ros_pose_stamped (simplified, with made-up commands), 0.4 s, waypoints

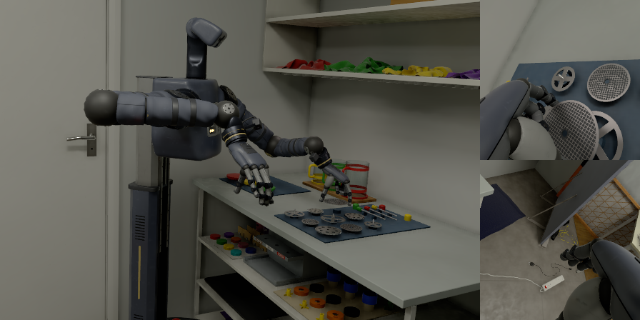R 399 -440 240, 0 0 -100, 87 -50 0, 96, tips 15 -12 123, 21 106 124, 4 106 125, -13 107 122, -28 104 102. L 553 188 89, -1 0 -100, -100 0 1, 62, tips 15 8 124, 15 -95 125, 6 -44 71, -10 -41 63, -21 -39 57. Base. Camera 725 -1649 565, -28 94 -19, 95 30 5
right_pose: {position: {x: 0.3989, y: -0.4399, z: 0.2401}, orientation: {x: -0.865, y: -0.501, z: 0.002, w: 0.001}}
right_gripper: {position: 0.0960}
right_thumb: {thumb_x: 0.0149, thumb_y: -0.0120, thumb_z: 0.1231}
right_index: {index_x: 0.0211, index_y: 0.1056, index_z: 0.1242}
right_middle: {middle_x: 0.0040, middle_y: 0.1063, middle_z: 0.1253}
right_ring: {ring_x: -0.0125, ring_y: 0.1067, ring_z: 0.1216}
right_little: {little_x: -0.0281, little_y: 0.1044, little_z: 0.1022}
left_pose: {position: {x: 0.5528, y: 0.1884, z: 0.0893}, orientation: {x: 0.708, y: -0.707, z: -0.002, w: 0.002}}
left_gripper: {position: 0.0619}
left_thumb: {thumb_x: 0.0150, thumb_y: 0.0076, thumb_z: 0.1244}
left_index: {index_x: 0.0152, index_y: -0.0950, index_z: 0.1254}
left_middle: {middle_x: 0.0063, middle_y: -0.0436, middle_z: 0.0706}
left_ring: {ring_x: -0.0100, ring_y: -0.0409, ring_z: 0.0627}
left_little: {little_x: -0.0214, little_y: -0.0395, little_z: 0.0569}
base: {forward: 0.0000, left: 0.0000, turn_left: 0.000}

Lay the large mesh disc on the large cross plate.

right_pose: {position: {x: 0.3988, y: -0.4395, z: 0.2404}, orientation: {x: -0.867, y: -0.497, z: 0.002, w: 0.000}}
left_pose: {position: {x: 0.5492, y: 0.1777, z: 0.0571}, orientation: {x: 0.708, y: -0.707, z: -0.002, w: 0.002}}
left_gripper: {position: 0.0591}
left_thumb: {thumb_x: 0.0150, thumb_y: 0.0051, thumb_z: 0.1253}
left_index: {index_x: 0.0152, index_y: -0.0921, index_z: 0.1261}
left_middle: {middle_x: 0.0063, middle_y: -0.0436, middle_z: 0.0705}
left_ring: {ring_x: -0.0102, ring_y: -0.0403, ring_z: 0.0636}
left_little: {little_x: -0.0212, little_y: -0.0394, little_z: 0.0568}
base: {forward: 0.0000, left: 0.0000, turn_left: 0.001}
